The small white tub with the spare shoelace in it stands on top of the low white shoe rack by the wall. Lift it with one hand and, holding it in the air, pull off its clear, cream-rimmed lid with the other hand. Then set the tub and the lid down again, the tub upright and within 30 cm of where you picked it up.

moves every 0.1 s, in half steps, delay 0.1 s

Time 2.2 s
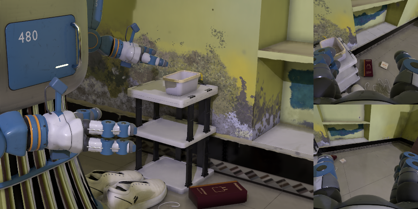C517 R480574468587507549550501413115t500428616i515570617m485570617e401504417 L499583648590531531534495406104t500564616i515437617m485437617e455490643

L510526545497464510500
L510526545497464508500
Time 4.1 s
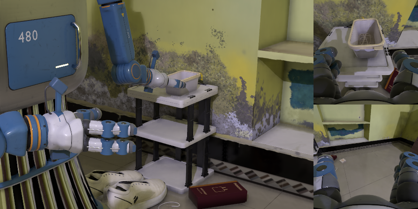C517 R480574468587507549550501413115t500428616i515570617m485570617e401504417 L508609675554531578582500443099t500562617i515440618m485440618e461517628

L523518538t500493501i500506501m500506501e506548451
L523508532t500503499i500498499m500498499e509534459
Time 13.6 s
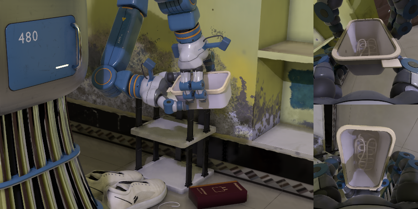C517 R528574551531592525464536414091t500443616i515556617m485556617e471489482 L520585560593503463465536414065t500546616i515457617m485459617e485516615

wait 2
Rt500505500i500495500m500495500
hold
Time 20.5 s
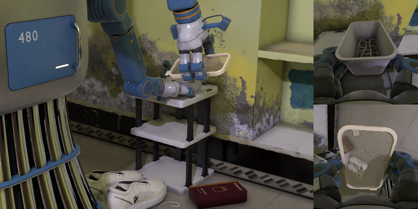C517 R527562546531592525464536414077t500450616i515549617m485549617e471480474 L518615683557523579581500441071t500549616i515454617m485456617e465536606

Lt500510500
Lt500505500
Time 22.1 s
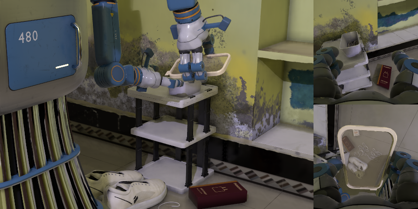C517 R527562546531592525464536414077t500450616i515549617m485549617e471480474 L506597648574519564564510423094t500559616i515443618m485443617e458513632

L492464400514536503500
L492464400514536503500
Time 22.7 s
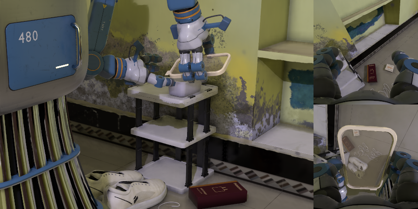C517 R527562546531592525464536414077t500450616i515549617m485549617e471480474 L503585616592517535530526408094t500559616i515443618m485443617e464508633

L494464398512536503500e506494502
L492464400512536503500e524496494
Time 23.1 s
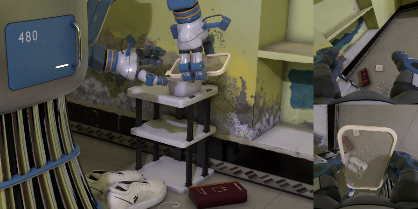C517 R527562546531592525464536414077t500450616i515549617m485549617e471480474 L501577594598518512505536407094t500559616i515443618m485443617e466507633

L492464402512534505500
L492462400512534505500
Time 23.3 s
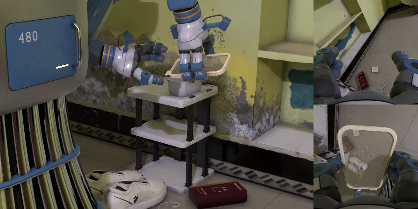C517 R527562546531592525464536414077t500450616i515549617m485549617e471480474 L501574586598519504496540408094t500559616i515443618m485443617e471506631

L492464402514534505500
L504466405512532503500e578494452
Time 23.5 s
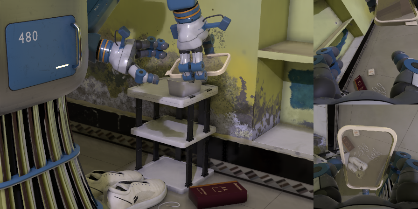C517 R527562546531592525464536414077t500450616i515549617m485549617e471480474 L500569573597522489480545413094t500559616i515443618m485443617e476506629

L519470412510528503500e616486417
L537482431506520504500e602478420
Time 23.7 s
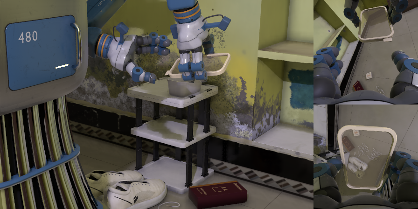C517 R527562546531592525464536414077t500450616i515549617m485549617e471480474 L501565563595524479470549418094t500559616i515443618m485443617e484505624

L551496456e558480451
L550500474e528484478
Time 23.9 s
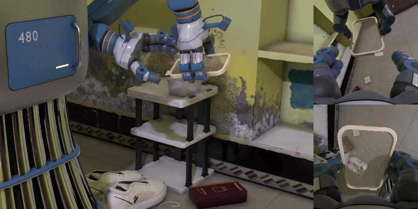C517 R527562546531592525464536414077t500450616i515549617m485549617e471480474 L505564556593525474464550421094t500559616i515443618m485443617e496503615

L543500483
L533500487500500500500
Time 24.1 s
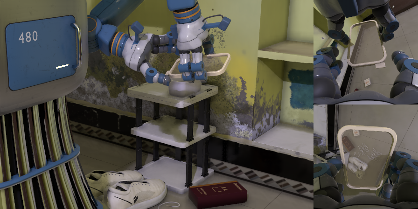C517 R527562546531592525464536414077t500450616i515549617m485549617e471480474 L511564553593525474464550421094t500559616i515443618m485443617e500501612

L525502490
L516500495
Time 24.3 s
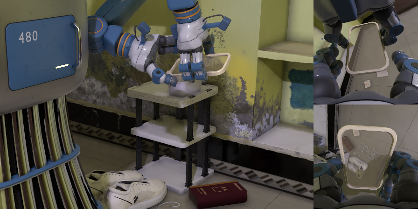C517 R527562546531592525464536414077t500450616i515549617m485549617e471480474 L514564552593525474464550421094t500559616i515443618m485443617e501500611

hold
L500500500
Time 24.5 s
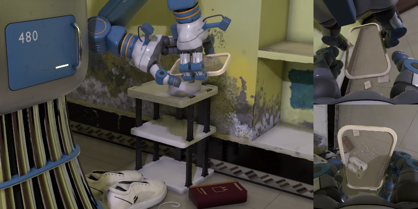C517 R527562546531592525464536414077t500450616i515549617m485549617e471480474 L515564552593525474464550421094t500559616i515443618m485443617e502499610

hold
Lt500499500i500501500m500501500
Lt500493500i500506500m500507500
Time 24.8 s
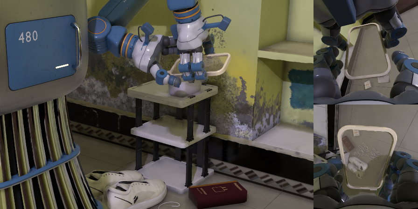C517 R527562546531592525464536414077t500450616i515549617m485549617e471480474 L515564552593525474464550421094t500559616i515443618m485443617e502499610

L500498500t500488500i500512500m500512500
Lt500488500i500512500m500512500
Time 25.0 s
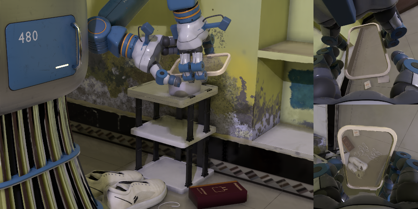C517 R527562546531592525464536414077t500450616i515549617m485549617e471480474 L515564552593525474464550421088t500556616i515445617m485445617e502499610

Lt500497500i500502500m500502500
Lt500491500i500506500m500507500
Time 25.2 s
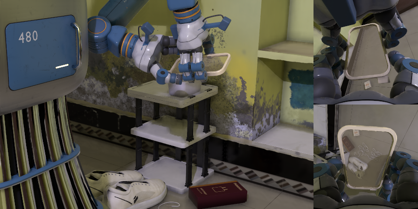C517 R527562546531592525464536414077t500450616i515549617m485549617e471480474 L515564552593525474464550421077t500551616i515452618m485450617e502499610

Lt500484498i500510499m500513499
Lt500480498i500514499m500517499
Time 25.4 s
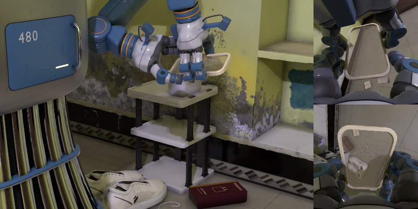C517 R527562546531592525464536414077t500450616i515549617m485549617e471480474 L515564552593525474464550421076t500550616i515453618m485450617e502499610

Lt500479496i500515497m500521497
Li500510498
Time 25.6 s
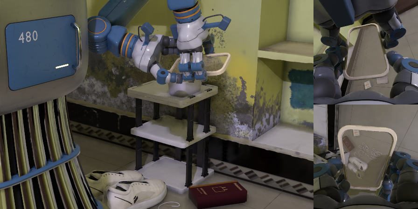C517 R527562547531592525464536414077t500450616i515549617m484549617e471480475 L515564552593525474464550421070t500548616i515461617m484449617e502499610

Lt500484497i500504499m501519498
Lt500488499i500498501m501516499
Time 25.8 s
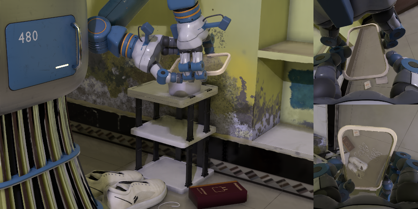C517 R527562547531592525464536414077t500450616i515549617m484549617e471480475 L515564551593525474464550421066t500547616i515467615m484449617e502499610

Lt500492499i500494501m501514499
Rt500520497i501483498m501484498 Lt500494500i500493502m501512500
Rt500509500i501492500m501493500 Lt500491499i500496501m501516499
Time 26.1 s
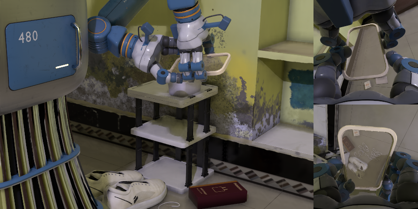C517 R527562547531592525464536414077t500450616i515549617m484549617e471480475 L515564551593525474464550421067t500547616i515466616m484448617e502499610

Rt500499500i500500501m500500501 Lt500488499i499500500m501517499
Rt500499500i500501500m500501500 Lt500485498i500504499m501519498
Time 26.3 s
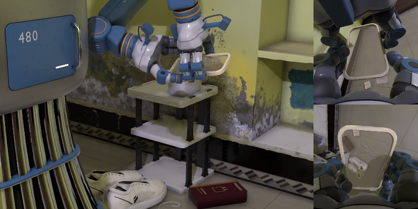C517 R527562546531592525464536414077t500449616i515549617m484549617e471480475 L515564552593525474464550421069t500548616i515463617m484449617e502499610

Rt500499500i500502500m500502500 Lt500484498
Rt500499500i500503500m500502500 Li500504499m501520498
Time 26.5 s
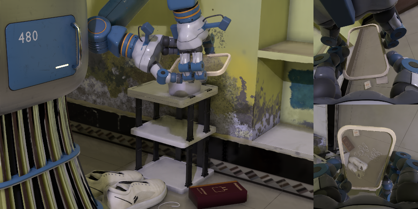C517 R527562546531592525464536414080t500447616i515550618m484550618e471480475 L515564552593525474464550421069t500548616i515463617m484449617e502499610

Rt500497500i500504500m500504500 Lt500485498i500502500
Rt500493500i500508500m500508500 Lt500486498m502518499
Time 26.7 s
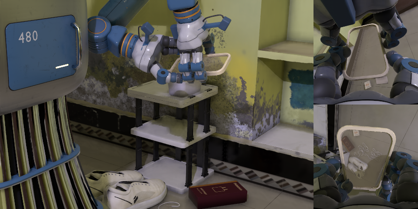C517 R527562546531592525464536414082t500446616i515551618m484550618e471480474 L515564552593525474464550421067t500547616i515465616m484449617e502499610

Rt500492500 Lt500487498i500499500m502517498
Rt500494500 Lt500488499m502517499
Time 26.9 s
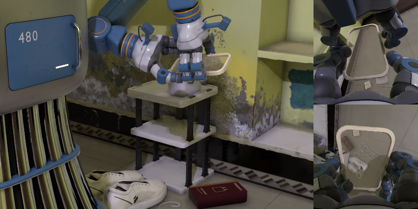C517 R527562546531592525464536414087t500444616i515554618m484553618e471480474 L515564552593525474464550421067t500547616i515466616m484449617e502499610

Rt500498500 Lt500489499i500498500m502516499
R496486498t500501500m501502500
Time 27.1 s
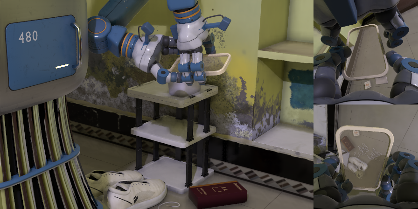C517 R527562546531592525464536414095t500440616i515557618m484556618e471480474 L515564552593525474464550421067t500547616i515466616m484448617e502499610

R489468493 L498500500t500490499i500498500m503516499
R480452480 L487504507m503517499
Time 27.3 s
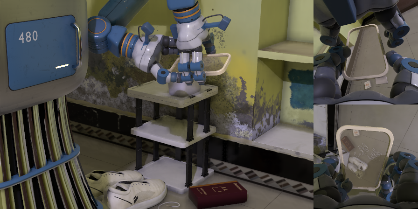C517 R527561546531592525464536414097t500439616i515558618m484558618e471479474 L515564552593525474464550421067t500547616i515465616m484448617e502499610

R473444468e488462447 L471510518t500489499m503518499
R466454447i501500500 L465514537498496500500m502519499
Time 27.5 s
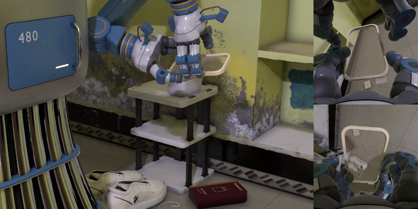C517 R525556544531592525464536414097t500440616i515558618m485559618e471475470 L514565552593525474464550421068t500547616i515464616m484448617e501500611

R458474423 L466518557496488500500i500501500
R455490415 L472520576494480502500t500488498m502519498
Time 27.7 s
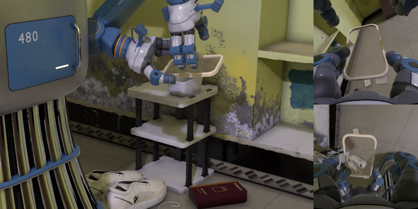C517 R521551539531592525464536414096t500440616i515558618m485559618e469471463 L511566556593525475465550420068t500547616i515463616m484448617e499501613

R457498417 L479520594492474503500
R464500429e463494435 L486520603490472503500
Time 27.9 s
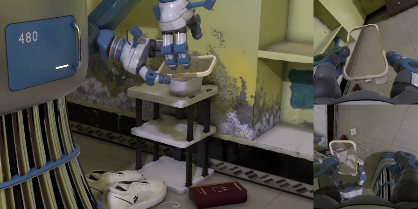C517 R516549529532591525464536414096t500440616i515558618m485559618e465468454 L507568564595526481470548417068t500547616i515464616m484448617e495503617

R471500444 L486520603490470503500t500489499m503517499
R480500455 L486520601490470505500
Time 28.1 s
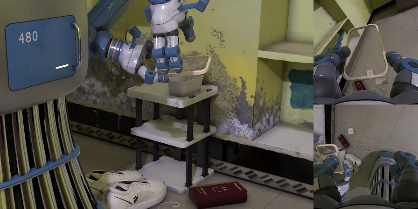C517 R512549521531591525464536414096t500440616i515558618m485559618e460467446 L506571575596526490479544413067t500546615i515464616m484448617e490502622

R483502465 L486522603490470505500e444486547
R488500479 L488520603490470503500e426482554
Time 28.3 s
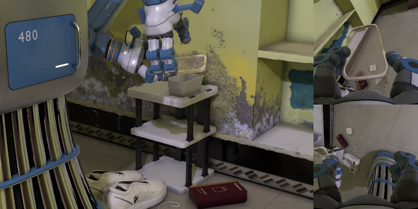C517 R510549516531591526464536414096t500440616i516558618m485559618e457466442 L504573587596527500488540409068t500546615i515464616m484448617e485500626

R495500492 L486520601490470503500e431482546
L486520603490470505500
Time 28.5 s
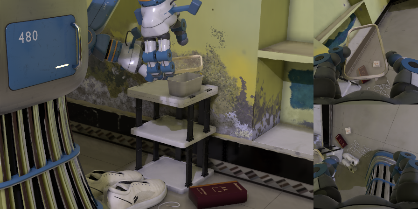C517 R509550513531592526464536414096t500440616i516558618m485559618e456466440 L503575598595529510499537407068t500547616i515464616m485448617e477498632

L488520603490470505500
L488520601490470503500
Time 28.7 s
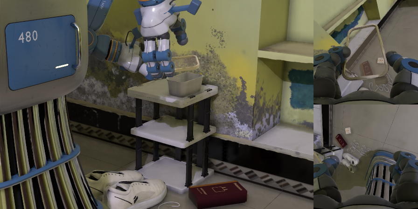C517 R509550513531592525464536414096t500440616i516558618m485559618e456466440 L501578609593531519509533406068t500547616i515464616m485448617e471496636

L486520601490470503500
L486520601490472505500t500490499i500499500m502517499
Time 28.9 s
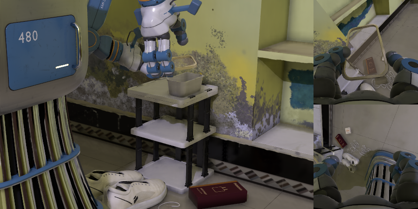C517 R509550513531592525464536414096t500440616i516558618m485559618e456466440 L500580620590533529519530406068t500547616i515464616m485448617e468494638

L488520601490472505500
L486520603490470505500
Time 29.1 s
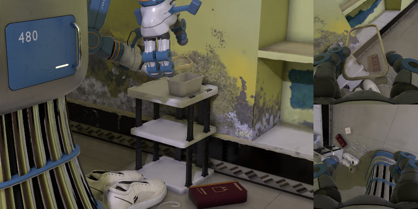C517 R509550513531592525464536414096t500440616i516558618m485559618e456466440 L499582632586535537529527408068t500547616i515464616m485448617e465492640

L486520603490470505500t500489499m502518499e475484512
L488520601490470505500e477486510
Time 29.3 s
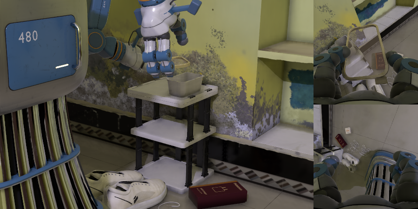C517 R509550513531592525464536414096t500440616i516558618m485559618e456466440 L498584640582537543536524410068t500547616i515464616m485448617e462490641

L486518601490470505500
L488518601490470505500
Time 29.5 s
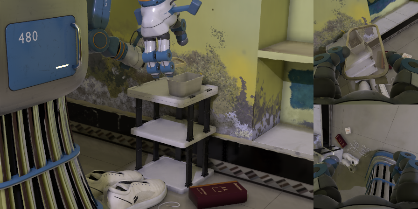C517 R509550513531592525464536414096t500440616i516558618m485559618e456466440 L496587654575541552548521415068t500547616i515464616m485448617e459489642

L488520603490470505500
L488520603490470505500
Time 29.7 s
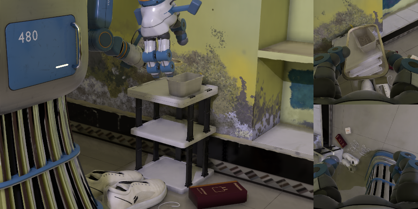C517 R509550513531592525464536414096t500440616i516558618m485559618e456466440 L495589666568544559557519420068t500547616i515464616m485448617e458488643

L488520601490470505500
L491532593492474503500
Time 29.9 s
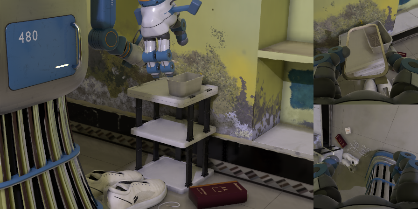C517 R509550513531592525464536414096t500440616i516558618m485559618e456466440 L493591677560547564565517426068t500547616i515464616m485448617e458488643

L501550582492478503500e497552486
L507562562494486502500
